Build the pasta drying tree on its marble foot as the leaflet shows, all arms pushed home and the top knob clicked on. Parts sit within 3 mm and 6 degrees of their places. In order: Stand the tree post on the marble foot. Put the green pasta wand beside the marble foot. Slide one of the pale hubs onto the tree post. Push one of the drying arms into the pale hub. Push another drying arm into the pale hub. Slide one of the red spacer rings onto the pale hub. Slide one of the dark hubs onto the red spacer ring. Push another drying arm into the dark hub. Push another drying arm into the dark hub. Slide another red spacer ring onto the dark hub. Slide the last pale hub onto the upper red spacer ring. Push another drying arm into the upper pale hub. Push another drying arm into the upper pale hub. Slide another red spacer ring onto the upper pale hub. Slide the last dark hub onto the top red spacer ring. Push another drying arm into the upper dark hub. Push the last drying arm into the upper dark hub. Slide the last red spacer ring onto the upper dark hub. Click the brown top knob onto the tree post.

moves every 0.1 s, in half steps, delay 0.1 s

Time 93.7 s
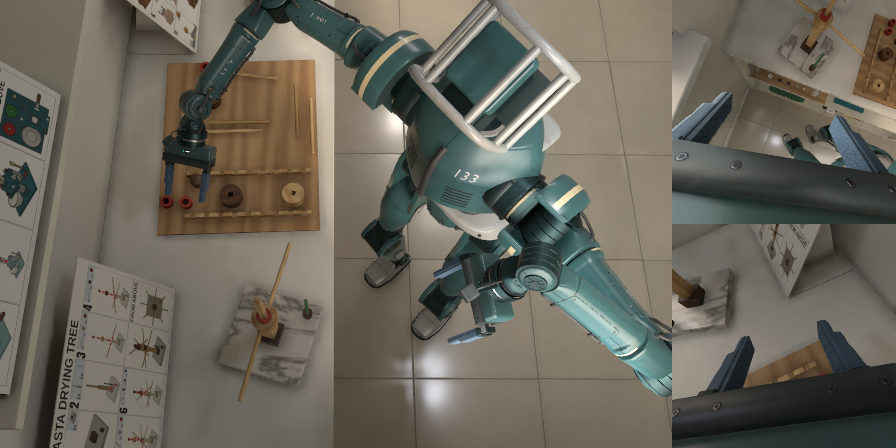C570 R409863405481564426403499524071e469799495 L548787315448585491484500599110e636775289

R468540620502510499500
R475540621502510499500
R482540623500510500500
R489540624500510500500
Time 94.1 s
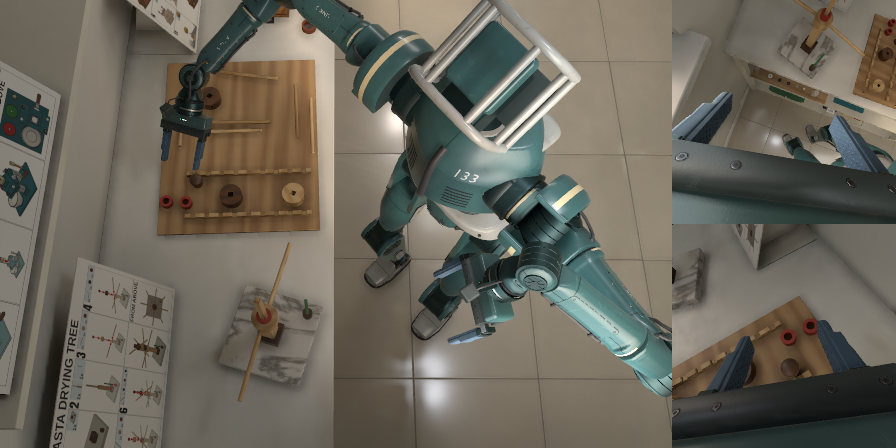C570 R404871431476565428405500531071e473795500 L548787315448585491484500599110e636775289

R495540628501510502500
R504538624501510502500
R511538624500510500500
R518538625500510500500
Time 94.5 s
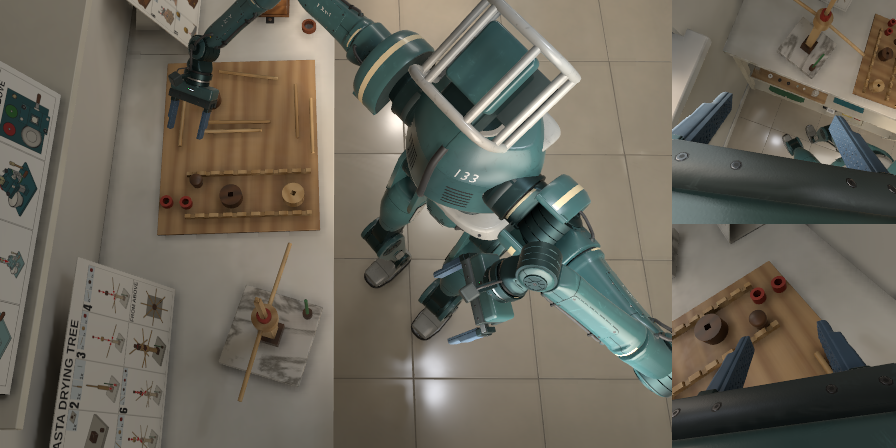C570 R405879458471565430407499538071e476792502 L548787315448585491484500599110e636775289

R522538621500510500500
R527536617500510500500
R529532605500508500500
R524522579
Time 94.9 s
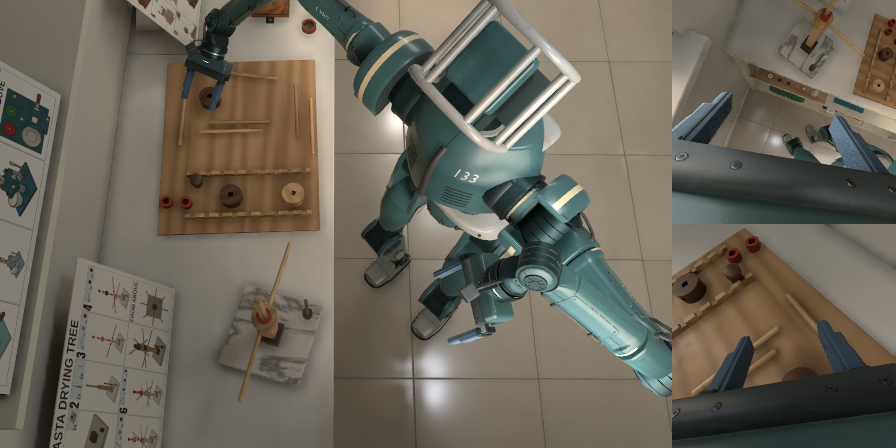C570 R411886482467565432410500544071e476794502 L548787315448585491484500599110e636775289

R516514554502504499500
R507508523
R503504507
hold
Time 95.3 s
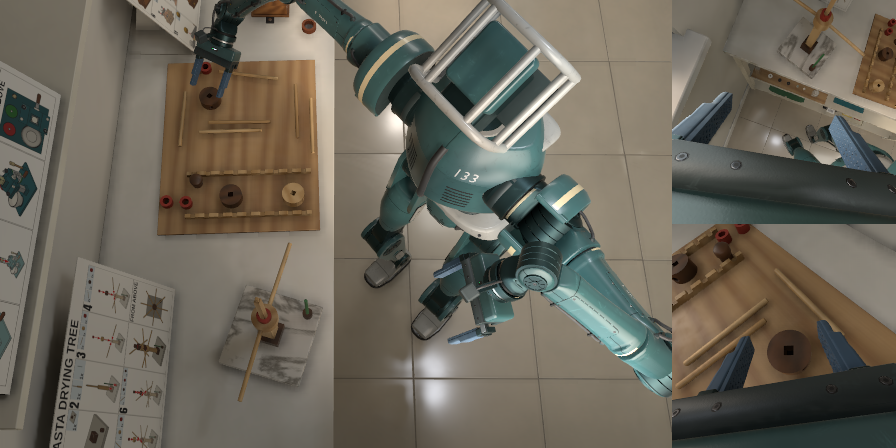C570 R413888489466566433411499545071e476796502 L548787315448585491484500599110e636775289

hold
R499512498
R502524499
R502544499500498500500
R500554500
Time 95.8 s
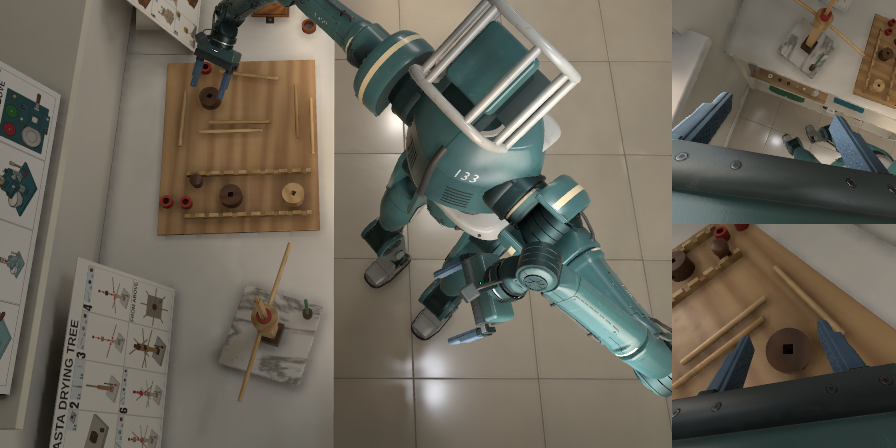C570 R414891489466566433411500545071e475800501 L548787315448585491484500599110e636775289

R500550500
R500532500e491534484
R501516502
R499504498
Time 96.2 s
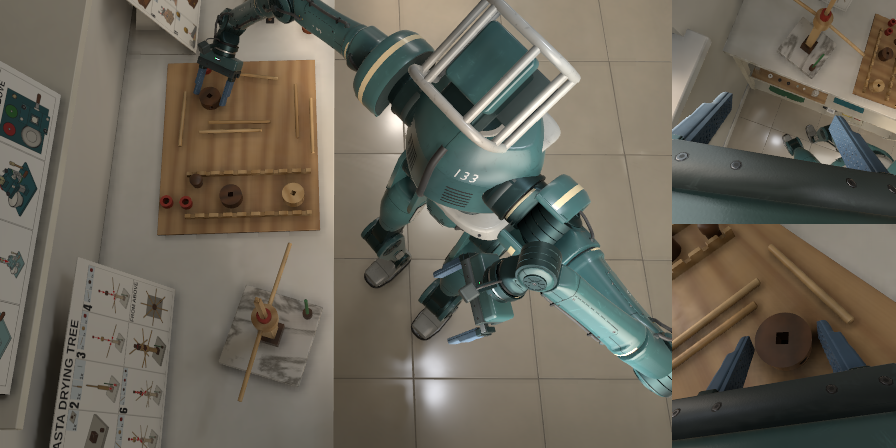C570 R414900489467566432410500544071e473808497 L548787315448585491484500599110e636775289

hold
hold
hold
R500500500500500500460
R500500500500500500460
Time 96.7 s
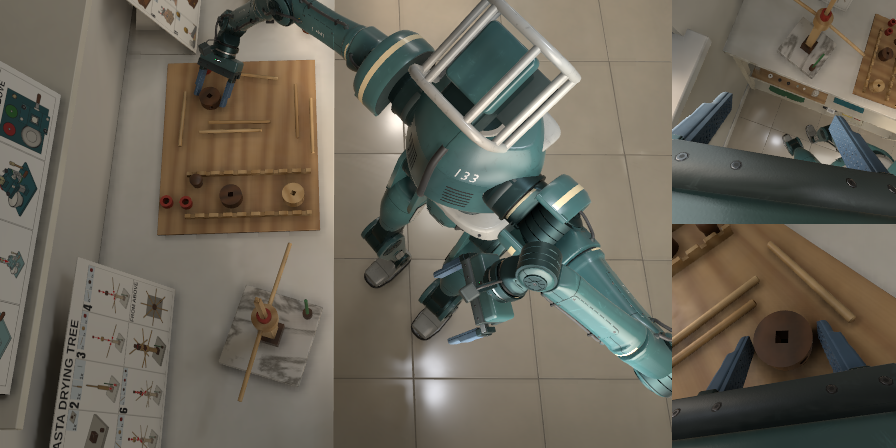C570 R414900489466566432410499544071e473808497 L548787315448585491484500599110e636775289

R500500500500500500460
R500500500500500500460
R500500500500500500490
R500500500500500500490
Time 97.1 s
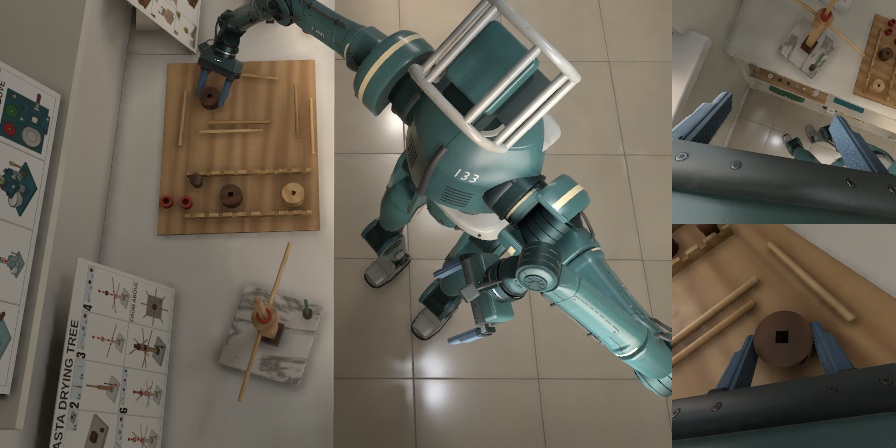C570 R414900489466566432410499544058e473808497 L548787315448585491484500599110e636775289

R500500500500500500490
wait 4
R500482500
R500460500
R499426498
R498408490
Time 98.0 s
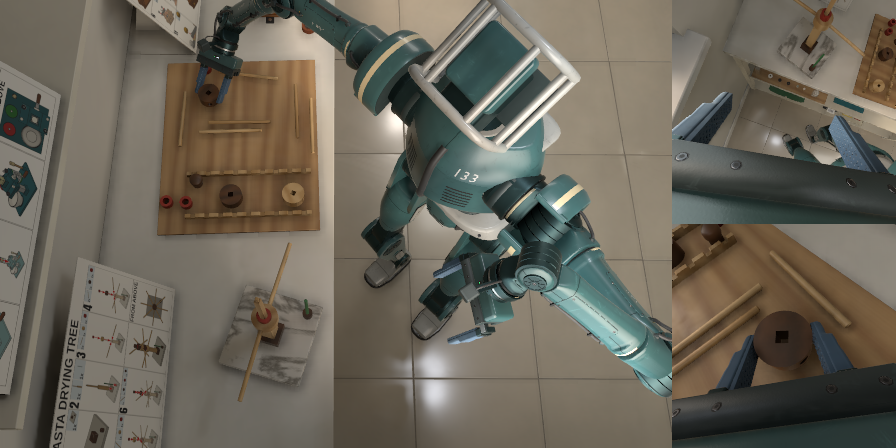C570 R414895489466566433410499544058e474804499 L548787315448585491484500599110e636775289

R487408460500498500500
R478428422500494500500
R471442395499492498500
R470448382497494499500
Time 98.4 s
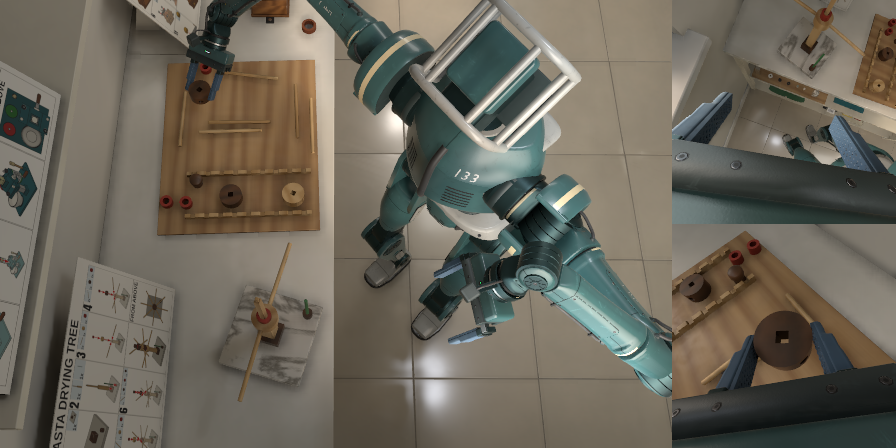C570 R409877475468566432409499542058e479787505 L548787315448585491484500599110e636775289

R474448376498494501500
R480448374500492500500
R486450378500492500500
R490450374498492501500
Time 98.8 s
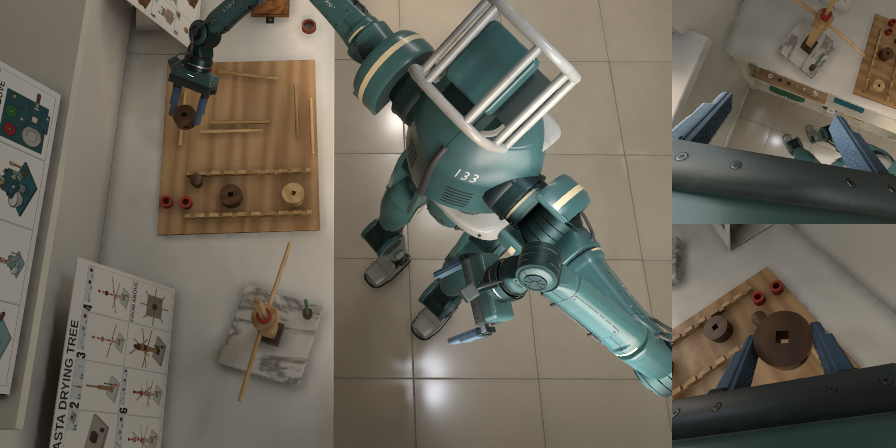C570 R404866449471566430407499537058e478785504 L548787315448585491484500599110e636775289

R498448375498494501500
R503446377500494500500
R509446377500492500500
R515446376500492500500
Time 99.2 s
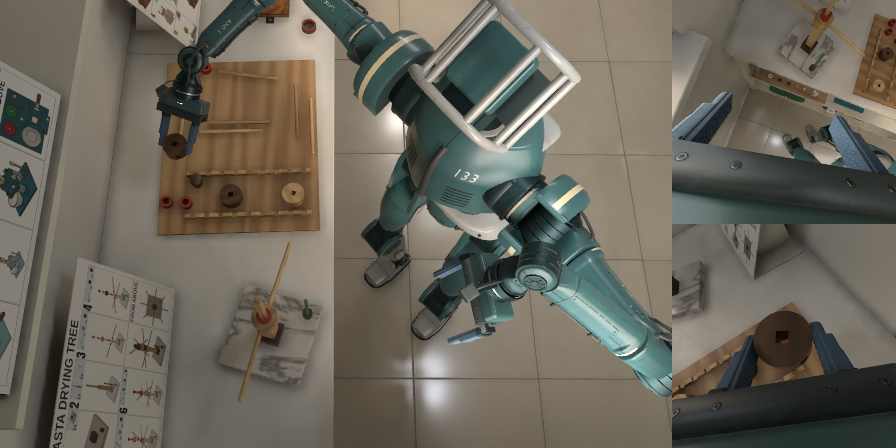C570 R404855423475565429405499532058e475789501 L548787315448585491484500599110e636775289

R521446380500494500500
R526446381500494500500
R531446383500494500500e468552459
R536446385500492500500e464544450
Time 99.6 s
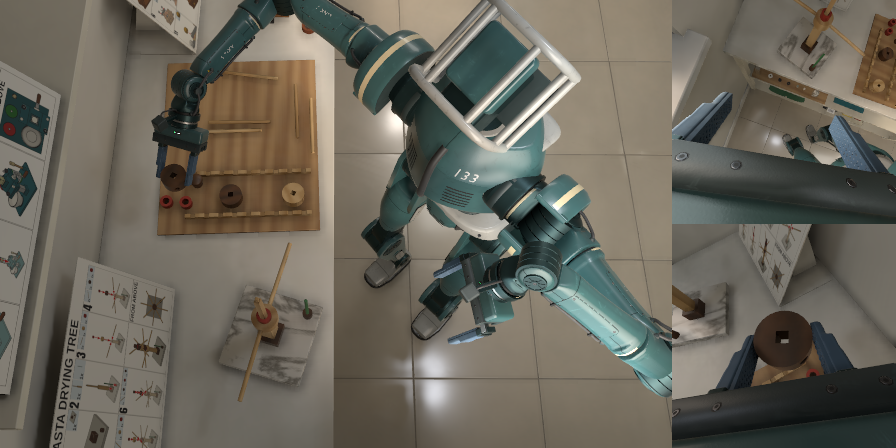C570 R409844397478565427404499528058e469801495 L548787315448585491484500599110e636775289

R542446387500492500500
R550448386500492500500
R555448388498494501500
R559448393498494501500
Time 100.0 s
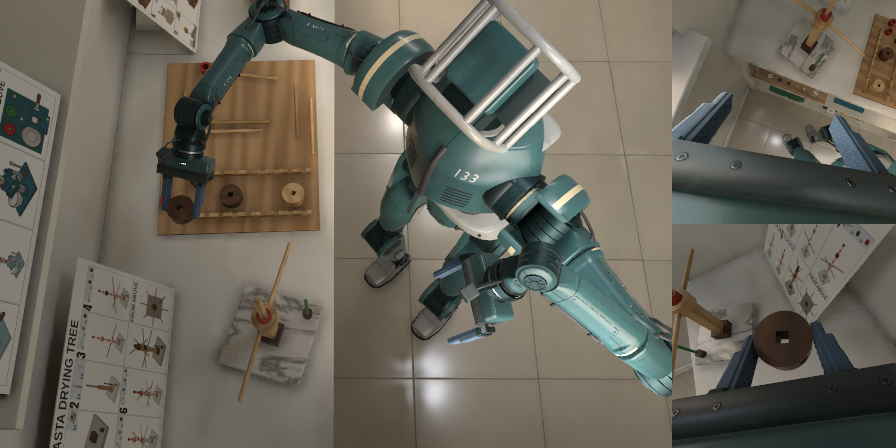C570 R418833373482565426403498523058e461808481 L548787315448585491484500599110e636775289

R567448396499492498500
R571446396499492498500
R577448400500492500500
R581450403500494500500
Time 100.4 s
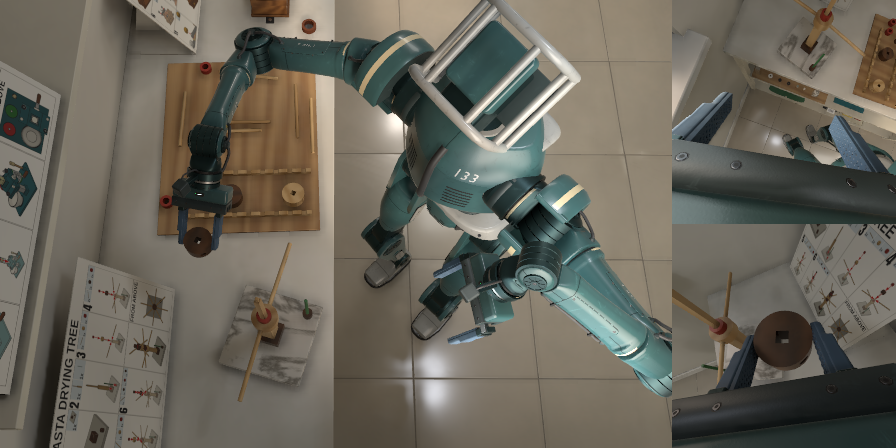C570 R433822351486565425402499518058e454811462 L548787315448585491484500599110e636775289

R585452408500494500500
R587452413498494501500
R588454420498494501500
R586458427500494500500
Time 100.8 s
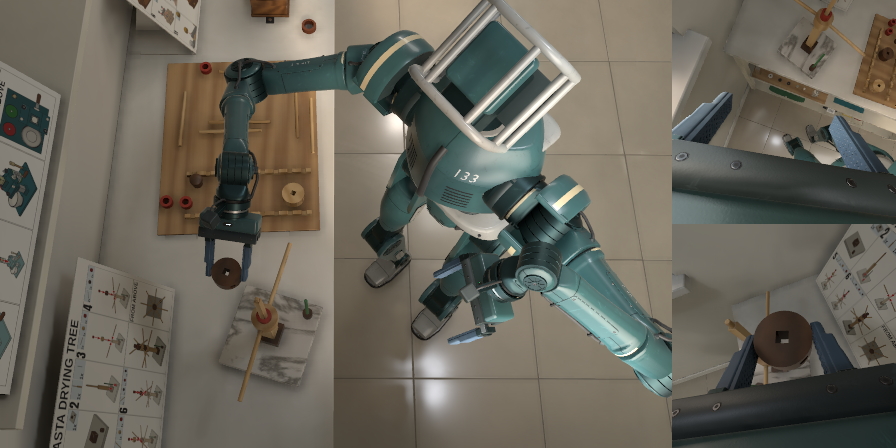C570 R451811332489564424401499514058e451809441 L548787315448585491484500599110e636775289

R566470446500494500500
R542480465
R520490485
hold
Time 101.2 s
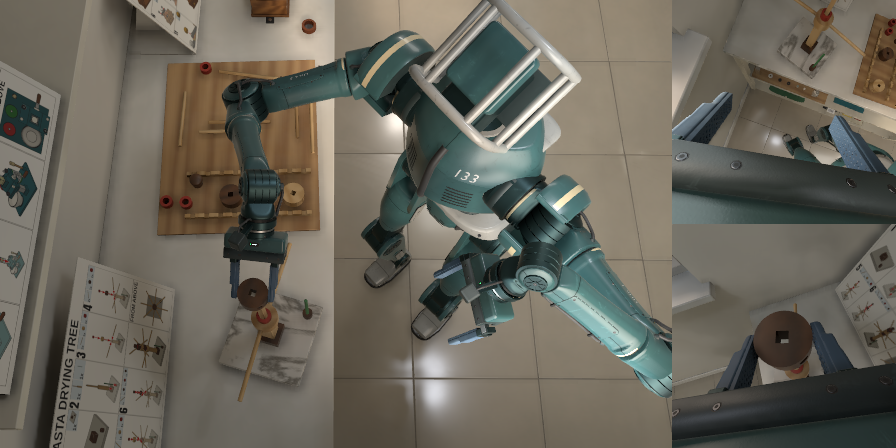C570 R461807323490564424401499511058e452807430 L548787315448585491484500599110e636775289

hold
R500500500
R500502500
R500508500
R501516502502498499500
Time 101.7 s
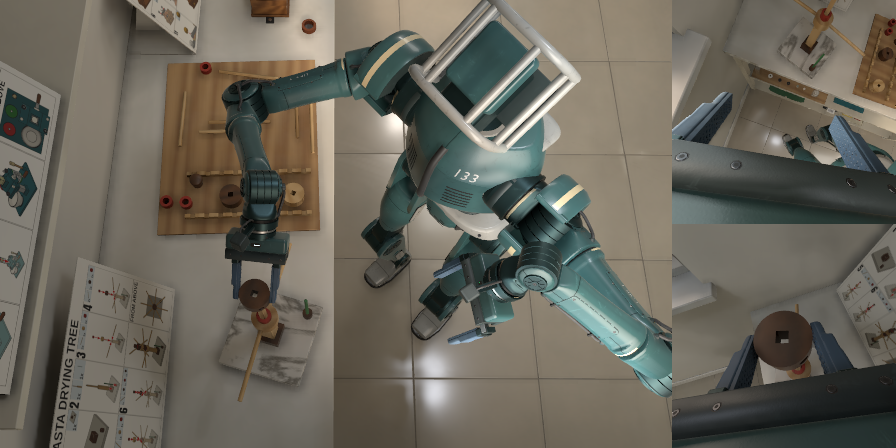C570 R461807323491564424401499511058e452807430 L548787315448585491484500599110e636775289

R501522502
R501526502
R500526500501500502500
R500524500
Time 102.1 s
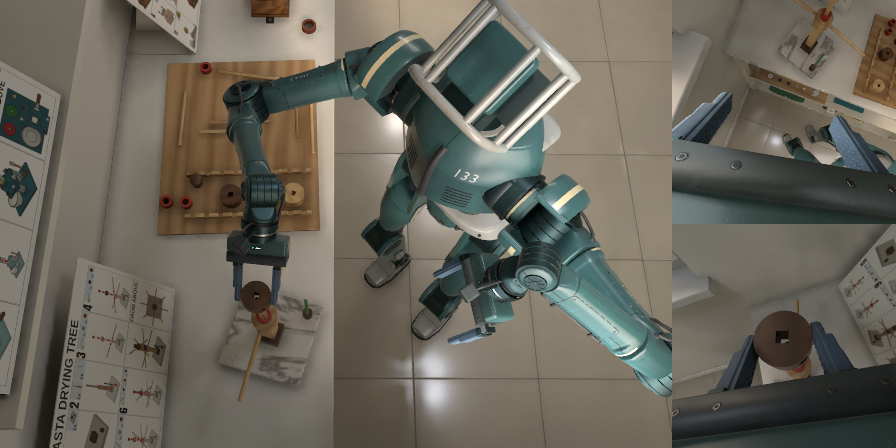C570 R461812324491565424401499510058e452809432 L548787315448585491484500599110e636775289

R500522500e499504509
R500518500
R500510500
hold
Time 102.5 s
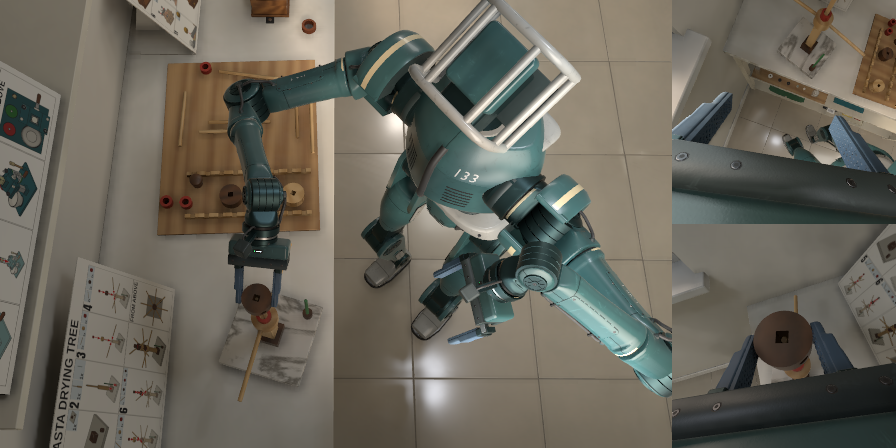C570 R461816324491565424401498510058e452810433 L548787315448585491484500599110e636775289

hold
hold
R500512500
R500526500
R500552500
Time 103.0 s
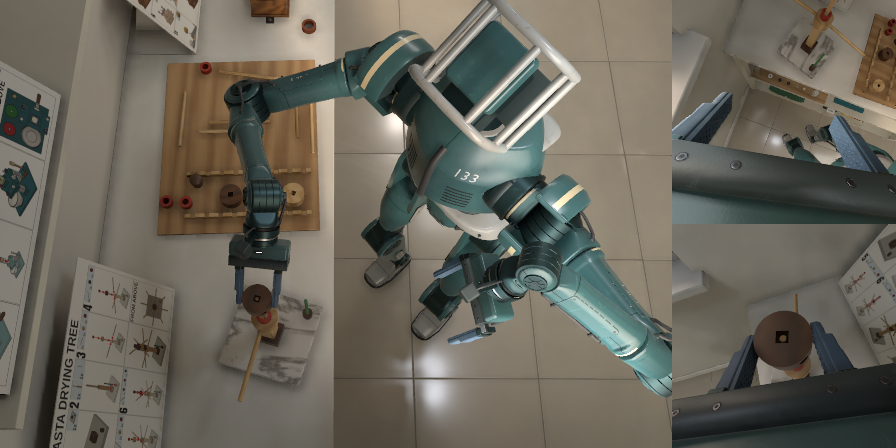C570 R461819324491565424401498510058e452812433 L548787315448585491484500599110e636775289

R500570500
R500586500
R500586500
R500578500
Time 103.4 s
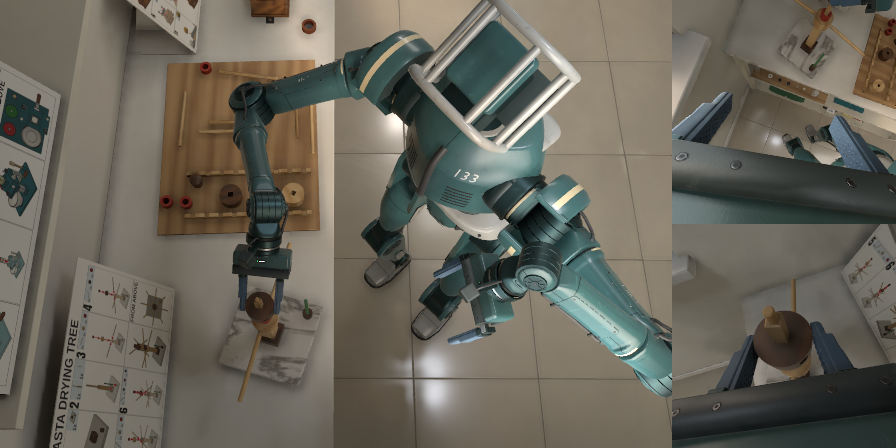C570 R461835324491565424401498510058e455820437 L548787315448585491484500599110e636775289

R500568500
R500548500
R500532500
R500514500
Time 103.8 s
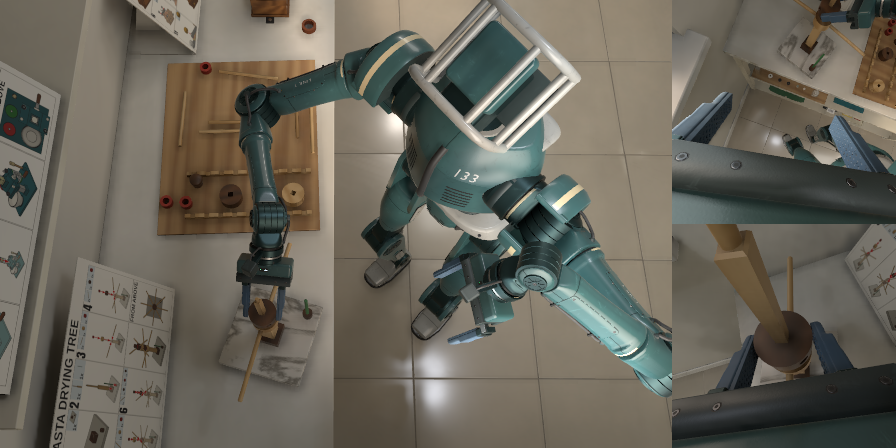C570 R461846324491565424401498510058e457825439 L548787315448585491484500599110e636775289

R500504500500500500513
hold
hold
R500500500
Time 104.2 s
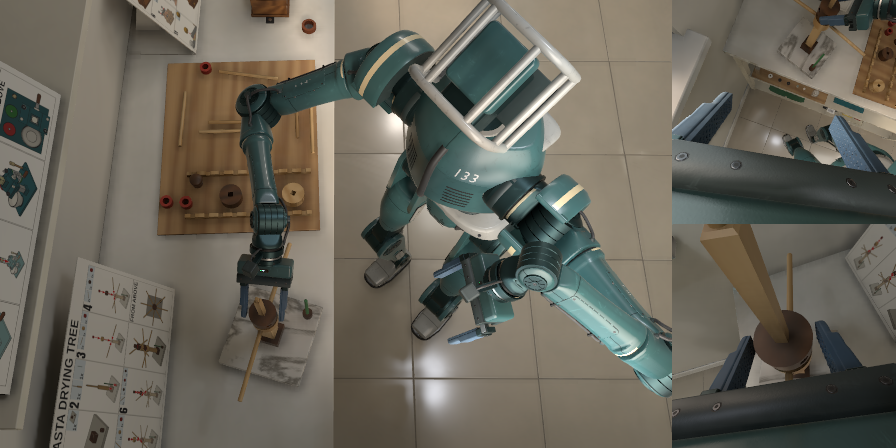C570 R461847324491565424401498510071e457825439 L548787315448585491484500599110e636775289

hold
hold
R500488515
R503474533
R505452559
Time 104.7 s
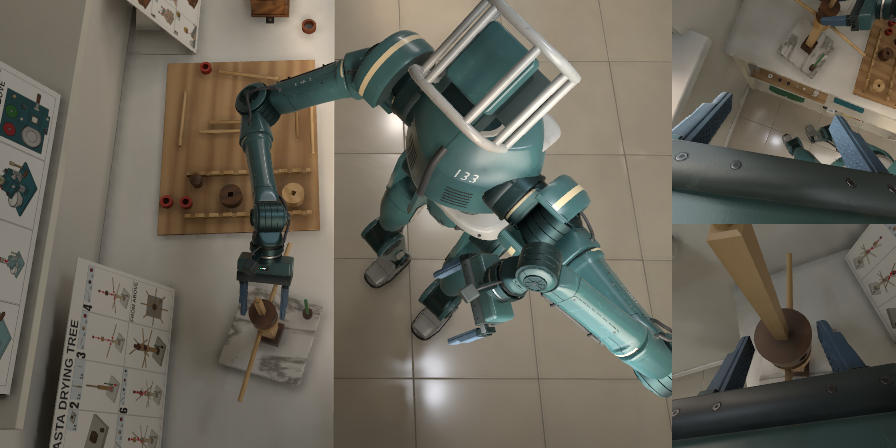C570 R461844327491565424401498510071e456824442 L548787315448585491484500599110e636775289

R507442579500498500460
R499462596504488500460
R492496605511474500460
R482528616514462498460
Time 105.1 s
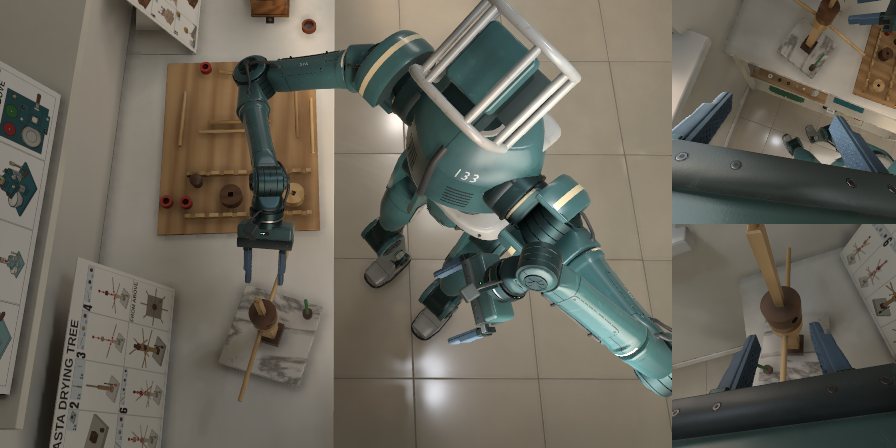C570 R462837346497567426400498502047e455817459 L548787315448585491484500599110e636775289

R476546623517456499500
R471554627518454501500
R471556627517452504500
R469556628518450506500
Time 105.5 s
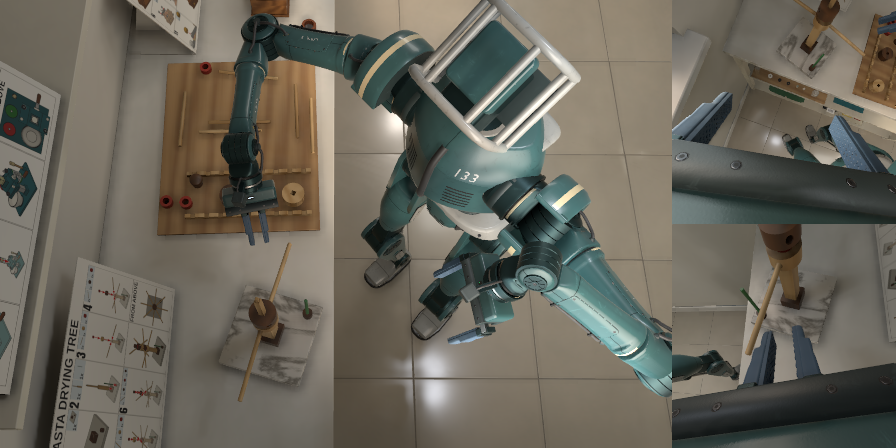C570 R456847372519576438405499470016e461810480 L548787315448585491484500599110e636775289

R469556628518450507500
R467556629516452508500
R466556631515452509500
R466556631515452511500
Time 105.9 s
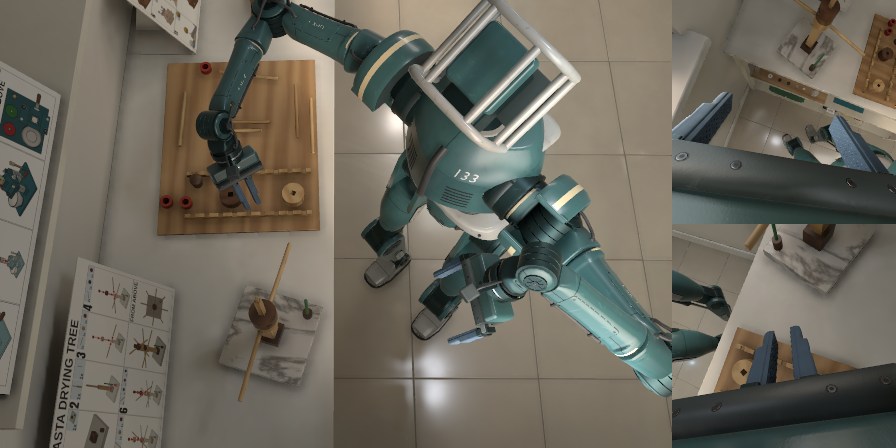C570 R450859399533584456421499439016e466804490 L548787315448585491484500599110e636775289

R465556628514452514500
R463556628512452514500
R463556628512454514500
R463556628511454517500
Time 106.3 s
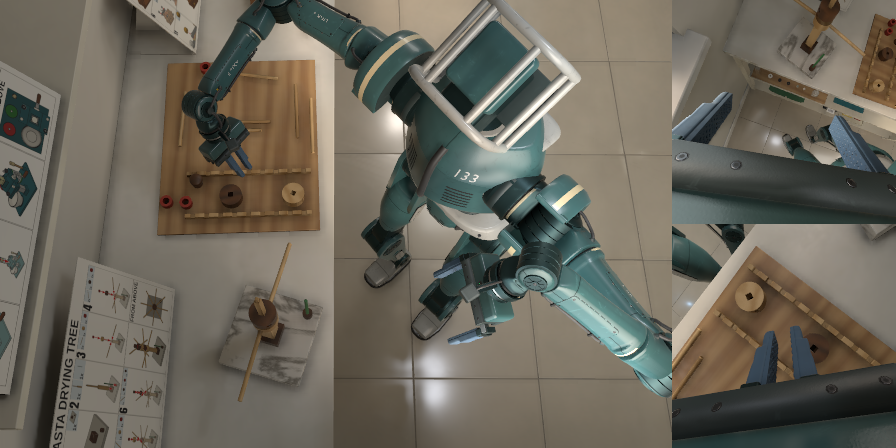C570 R443870426536590477446500416016e469800495 L548787315448585491484500599110e636775289

R463556628510452518500
R462556627508452518500
R459554625508454518500
R462552620505456517500
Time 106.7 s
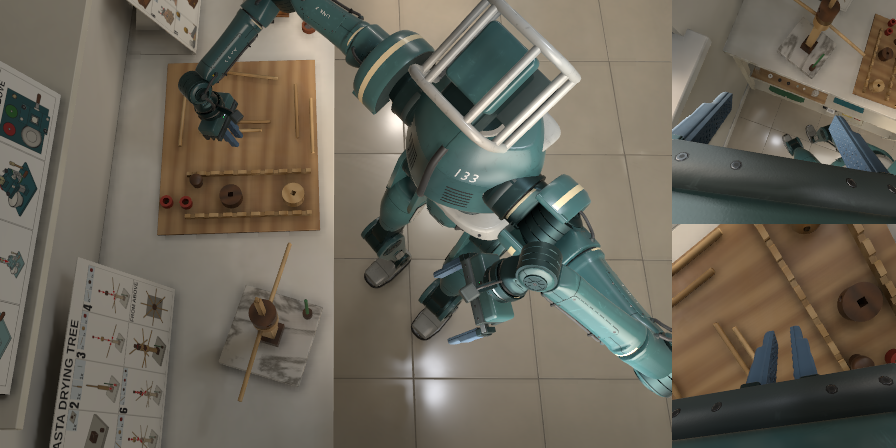C570 R435881454530595494478501402016e472796499 L548787315448585491484500599110e636775289

R464548611503458518500
R473538585502468514500
R482524555501478508500
R491510525
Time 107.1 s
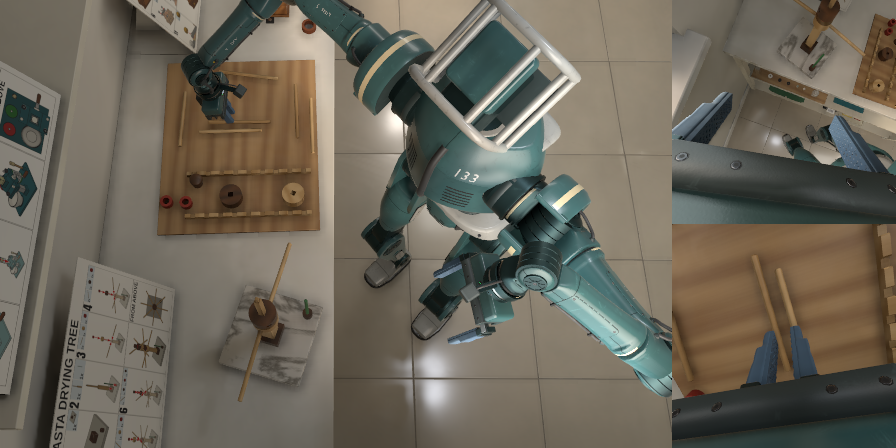C570 R430889472522597501502501400016e474794500 L548787315448585491484500599110e636775289

R497502508501496502500
R500500500501500502500
hold
hold
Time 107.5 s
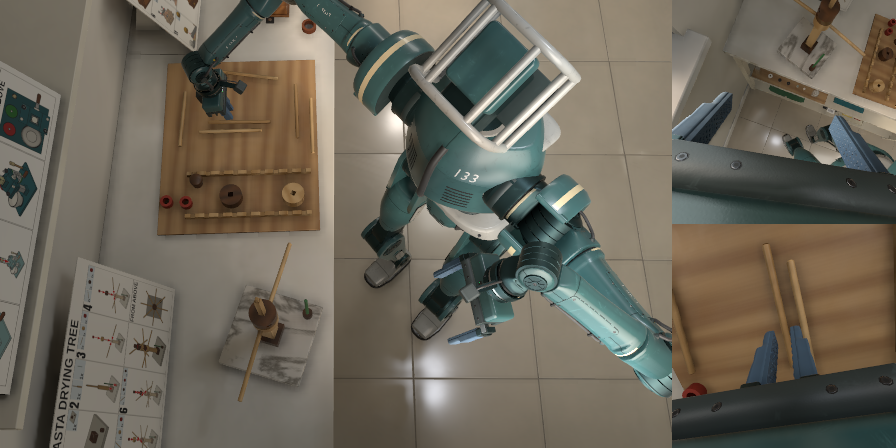C570 R430890473521598502503501400016e474794500 L548787315448585491484500599110e636775289

R498512501
R499524503
R501542502
R500552500
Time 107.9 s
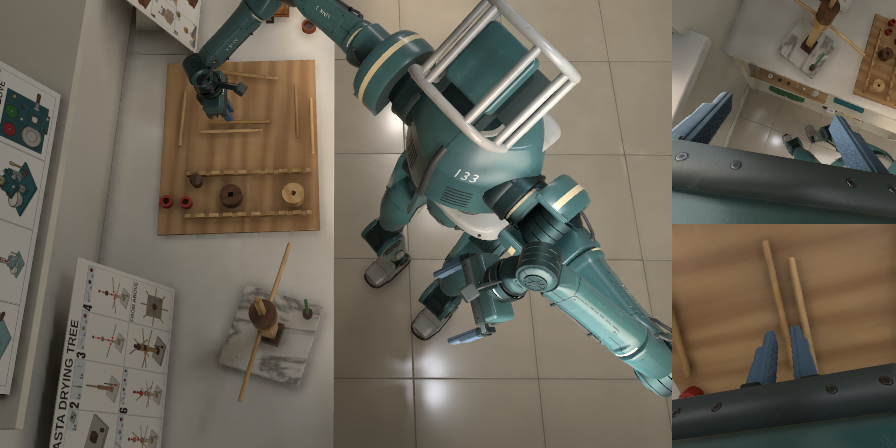C570 R429894474521598502503501400016e473797499 L548787315448585491484500599110e636775289

R500548500
R498534501
R498516501
hold
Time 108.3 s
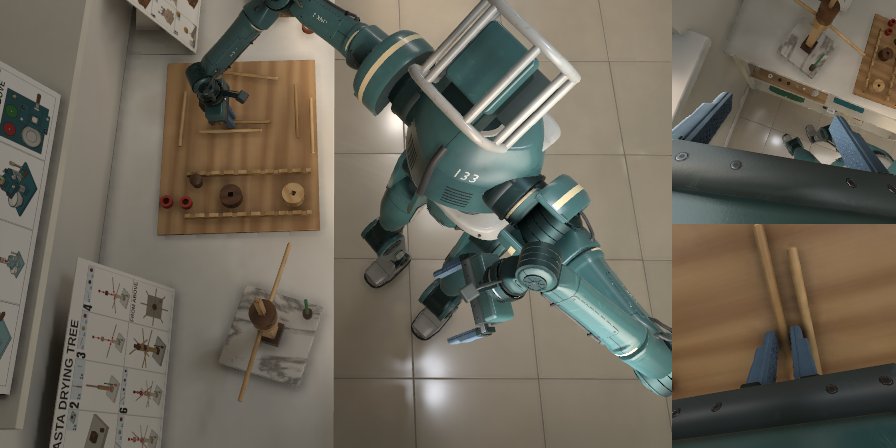C570 R429902474521598502504501400016e472802497 L548787315448585491484500599110e636775289

R500500500
R502500499500500500484
hold
hold
hold
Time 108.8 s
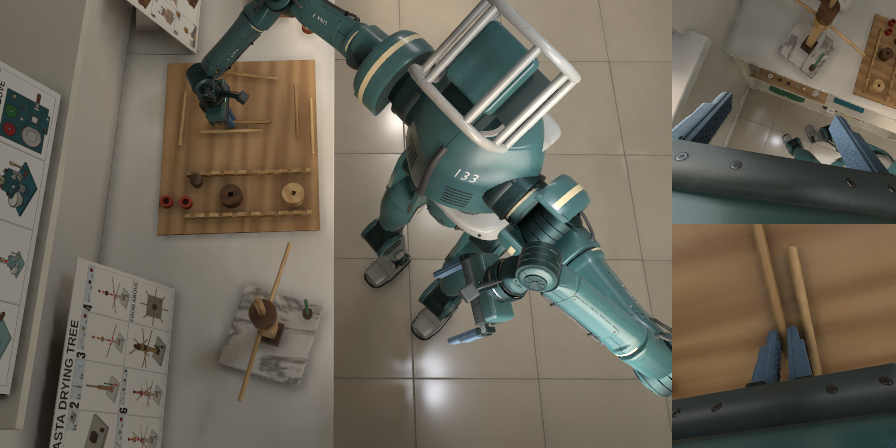C570 R430902474521598502504502400008e472802497 L548787315448585491484500599110e636775289

hold
hold
R498482501
R500458500
R501424497
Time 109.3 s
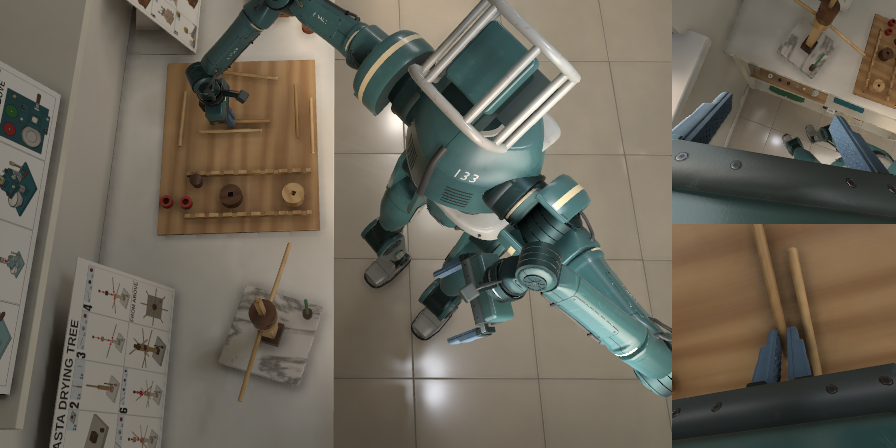C570 R429898474521598502503502400008e472799498 L548787315448585491484500599110e636775289

R507402491500502500500
R521398463497508499500
R539408432495514498500e524456520
R549418410495516498500e519470514
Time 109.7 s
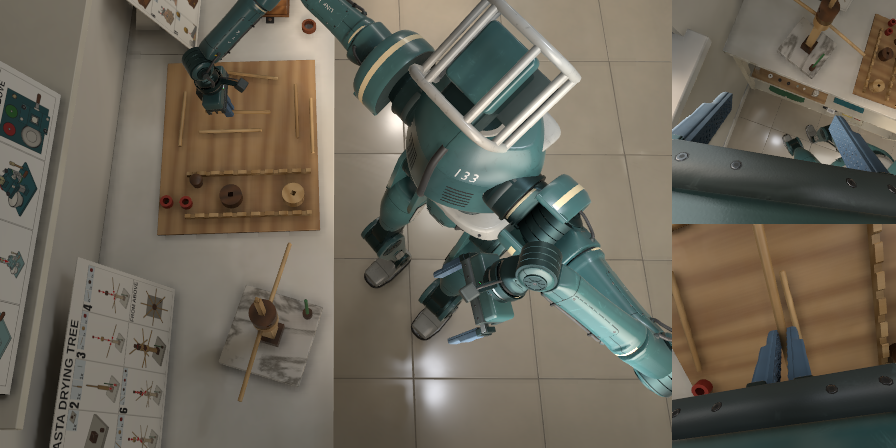C570 R433878466521598500498500400008e477787503 L548787315448585491484500599110e636775289

R551422400493518499500e516484513
R554426397493520499500e509492507
R554428395491520499500
R553430393493520499500
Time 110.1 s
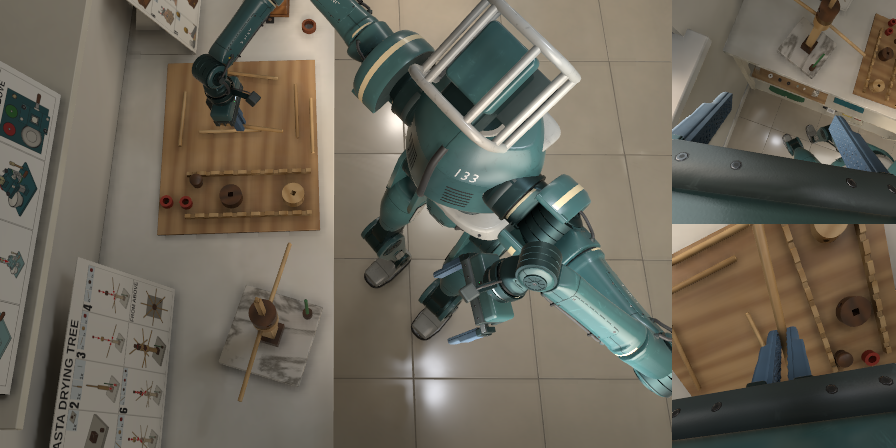C570 R444862445519598492484495401008e479785504 L548787315448585491484500599110e636775289

R550432392491520499500
R549434390492520501500
R549436390492522501500
R547440389492522501500
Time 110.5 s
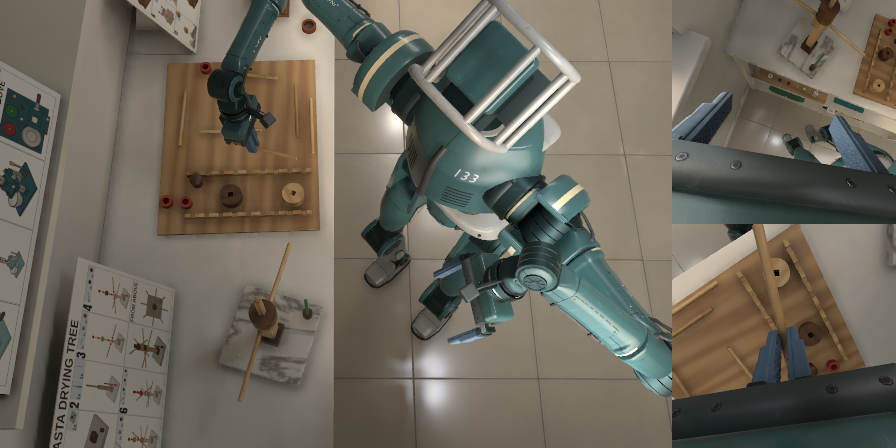C570 R453850425517597485472490405008e476789502 L548787315448585491484500599110e636775289

R546442387492522501500
R544444384493522503500
R544448382493522503500
R542452383493522503500e441542375
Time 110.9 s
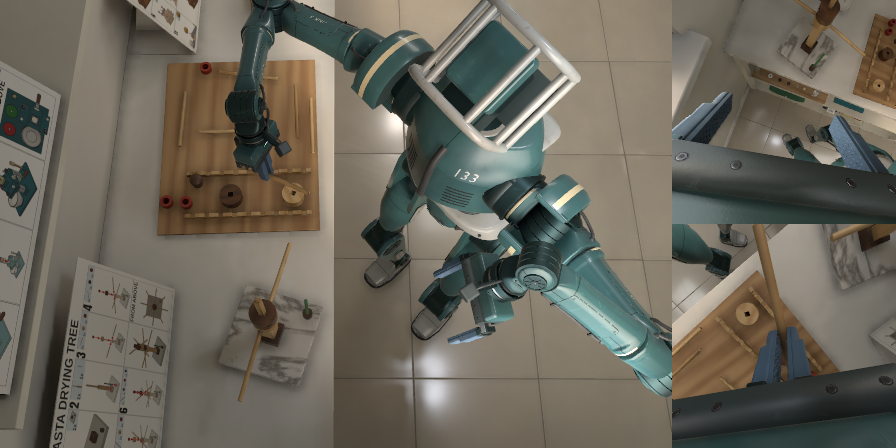C570 R463836397511597476455483412008e461805482 L548787315448585491484500599110e636775289

R540456379493524503500e449528363
R539460375493524505500e459514355
R538464373492524506500
R535470371492524506500
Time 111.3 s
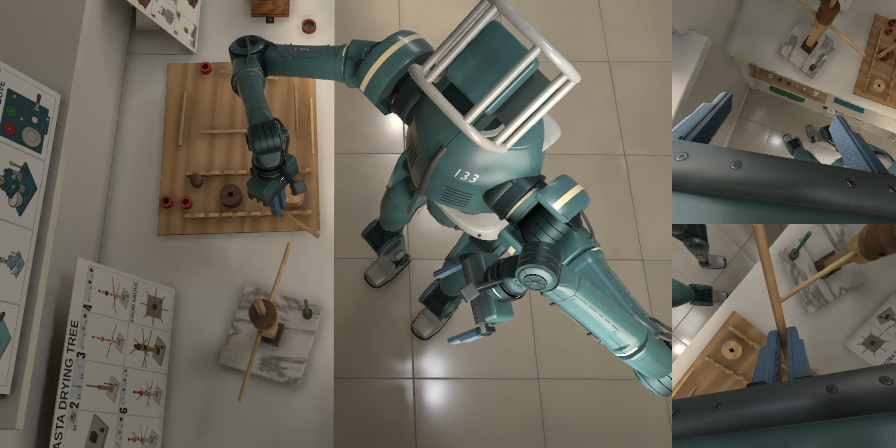C570 R471828371503595470442478422008e451809452 L548787315448585491484500599110e636775289

R530478370492524506500
R527488367492524506500
R524498366492524506500
R518510367493524505500
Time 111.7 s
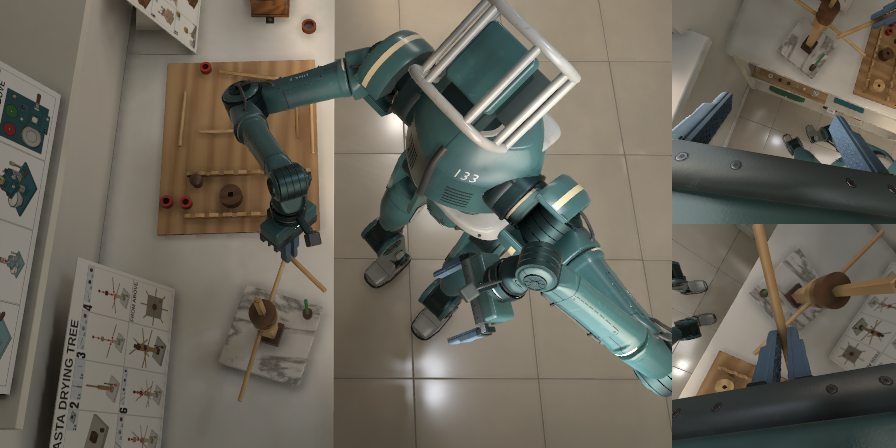C570 R476825347495594467432472432008e452807430 L548787315448585491484500599110e636775289

R511524367494524507500
R502540371492522508500
R496554376492520508500
R487566391493518505500
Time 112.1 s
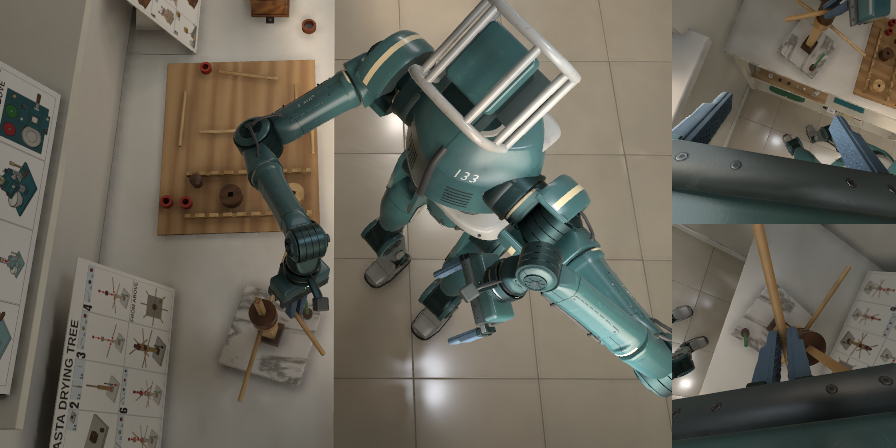C570 R478832316483592465423465447008e462805402 L548787315448585491484500599110e636775289

R481574404495516504500
R482564432497512503500
R485544459497506503500
R490524482
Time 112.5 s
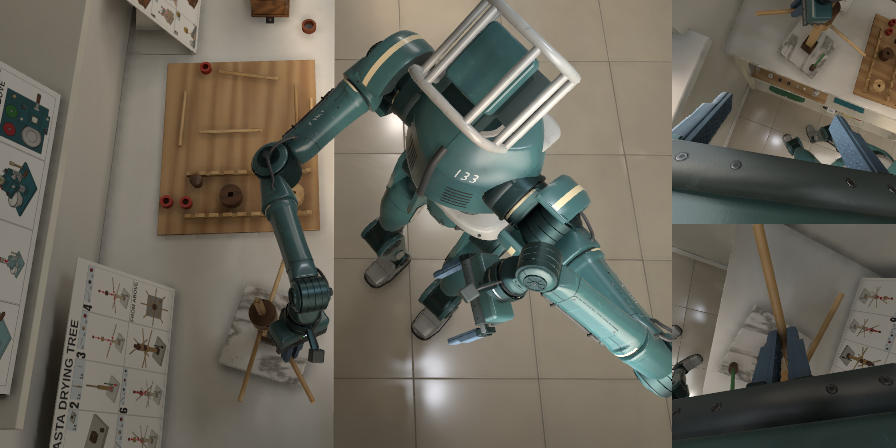C570 R475844301477591465420462454008e471807392 L548787315448585491484500599110e636775289

hold
hold
R498502501
R498502501
R495502509
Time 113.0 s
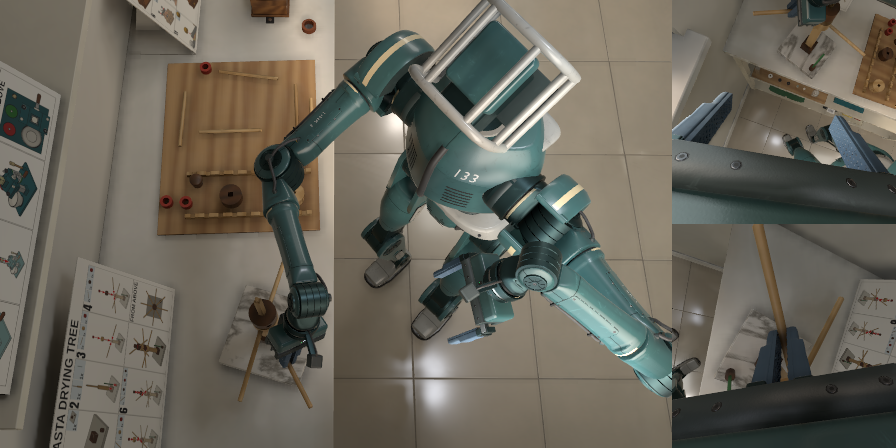C570 R475845301477591464420462455008e471808392 L548787315448585491484500599110e636775289

R492504516
R488504522501500497500
R486502523
R487500521
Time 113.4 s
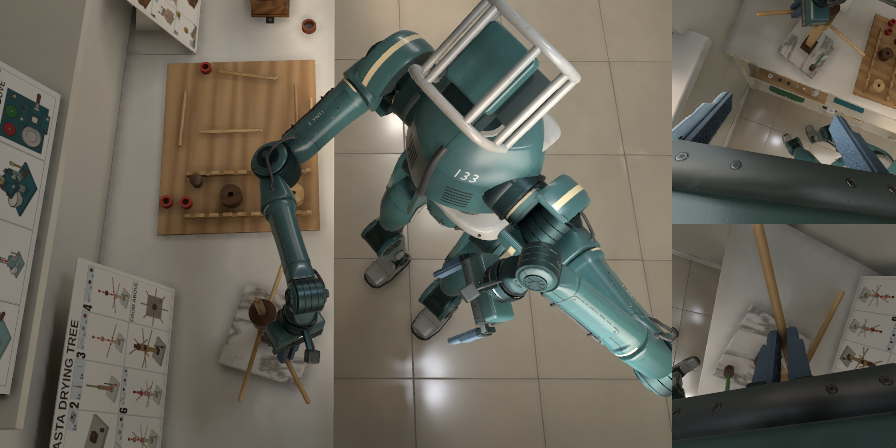C570 R473846304478591465419462454008e468809396 L548787315448585491484500599110e636775289

R490500517
R496500510
hold
R500500500
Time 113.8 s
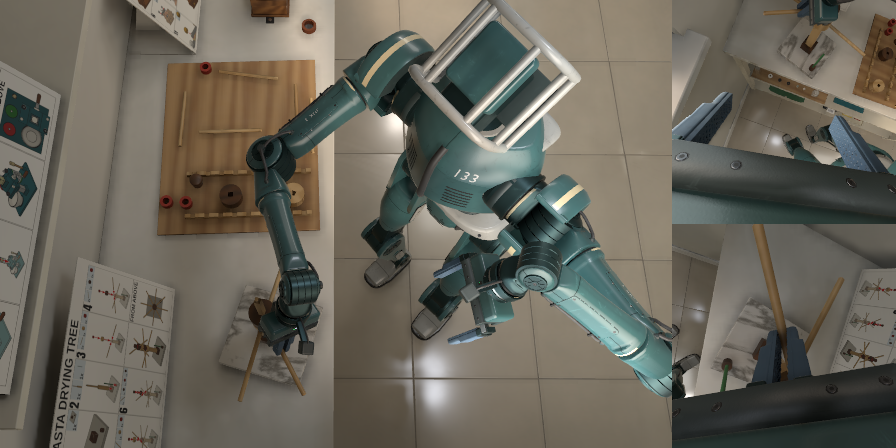C570 R471846307478591465419463454008e466809398 L548787315448585491484500599110e636775289

hold
hold
R496500506
R494500511
R493500514
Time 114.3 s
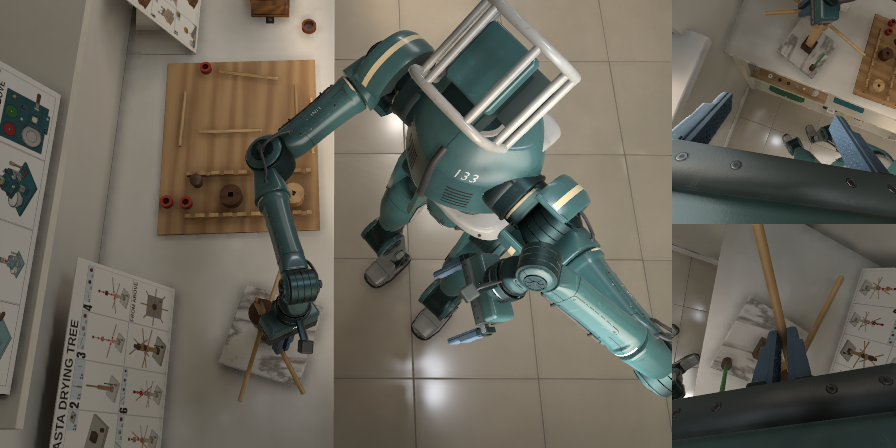C570 R470846308478591465419463454008e465810399 L548787315448585491484500599110e636775289

R493500514
R495500509
hold
R498502501
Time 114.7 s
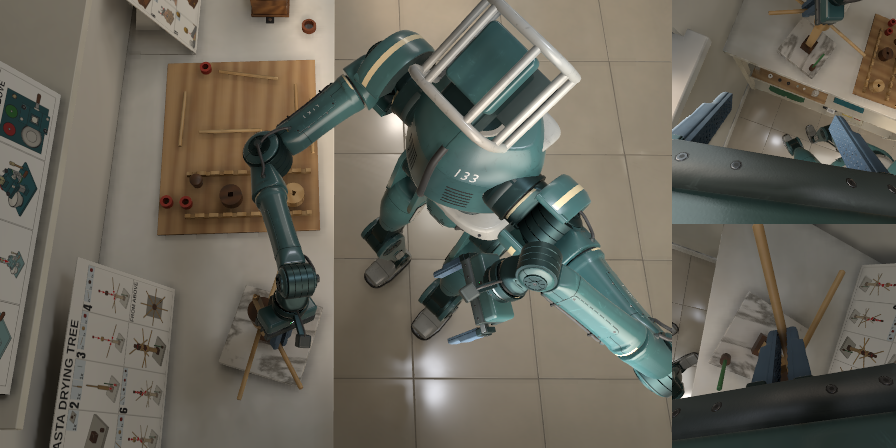C570 R469846310478591465419463454008e464810401 L548787315448585491484500599110e636775289

hold
R498502501500500500511
hold
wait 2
R503496501
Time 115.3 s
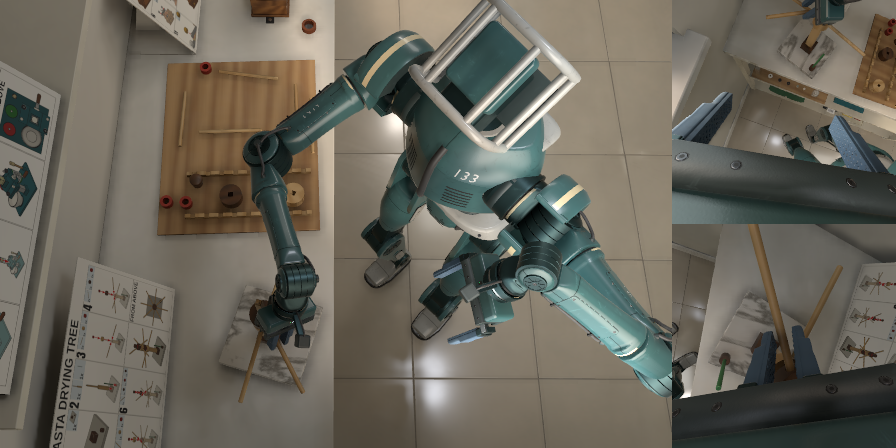C570 R469846310478591465419463454019e464810401 L548787315448585491484500599110e636775289

R505484507
R508466514e495494504
R516444532500504500500
R523432555503510501504
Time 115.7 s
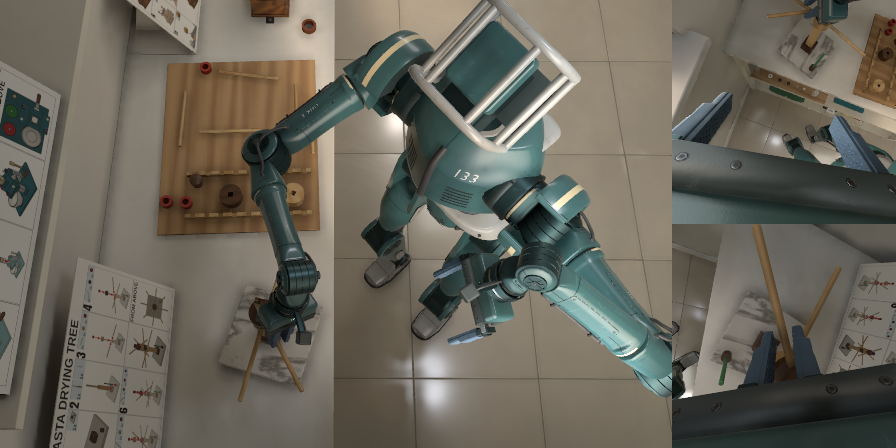C570 R470841312478591465419463455019e463808402 L548787315448585491484500599110e636775289

R526442589506524500500
R525466615509538496500e469474545
R514492631510546494500e459454567
R499508637512548493500e455434584
